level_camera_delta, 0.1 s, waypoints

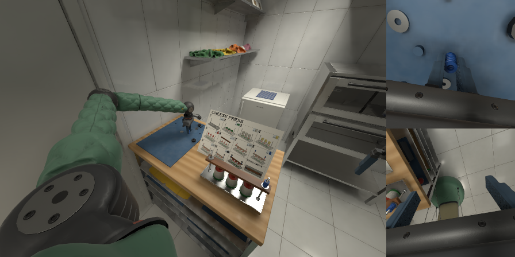R 567 341 218, 0 100 0, 74 0 -67, 110. L -38 609 845, 0 100 0, -34 0 -94, 19. Base. Head 42 34. Camera 1541, 0 57 82, 100 0 0

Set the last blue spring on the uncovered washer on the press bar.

R500500500500500500500 L502461495500500500496 B500500500 E499500
